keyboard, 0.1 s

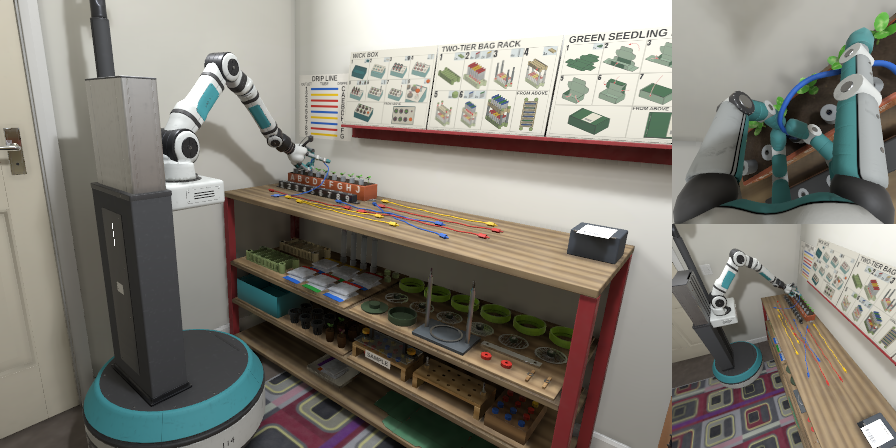R -105 279 2032, 63 54 55, -41 84 -36, 4, tips 0 -11 130, 97 -31 142, 10 2 127, -9 1 126, -96 -31 142. Base. Camera 1173, 1 27 96, 100 -2 0

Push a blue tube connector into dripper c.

> z3 index 2 0 -1 ring -1 1 1 little -2 -1 -1
